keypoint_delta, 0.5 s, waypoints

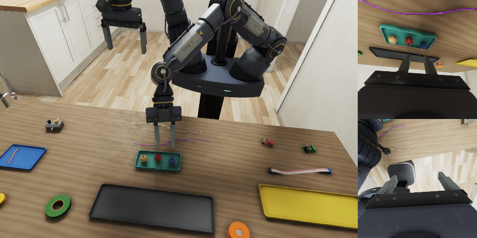R -166 279 650, 0 100 0, -98 0 21, 110. L -24 491 409, 8 77 -64, 99 -2 11, 36. Camera 570, 3 68 73, 100 -4 0

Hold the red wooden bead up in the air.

R500500500 L471519502504486486504484483
